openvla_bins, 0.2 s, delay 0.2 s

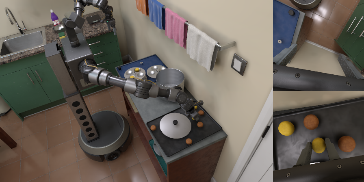R 414 182 1412, 48 47 74, 47 57 -67, 35. L -228 -563 1882, 12 71 69, -53 -54 65, 110. Base. Camera 1184, -12 -71 -69

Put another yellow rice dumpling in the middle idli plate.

118 108 116 128 128 128 77 128 128 128 128 128 128 255 128 128 128
